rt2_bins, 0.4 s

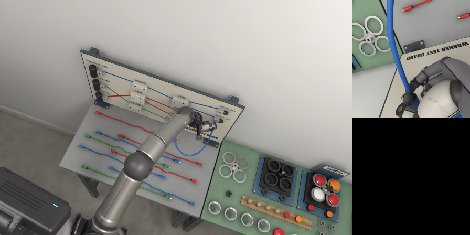R 567 -527 277, 21 -95 -24, 10 26 -96, 0, tips 15 31 90, 16 45 91, 5 38 53, -8 36 46. Base. Camera 4 -310 1443, 45 -3 -89, 15 -98 11

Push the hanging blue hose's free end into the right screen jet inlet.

0 129 128 128 128 128 128 253 128 128 128 128 128 128 128 128 128 128 128 128 128 128 128
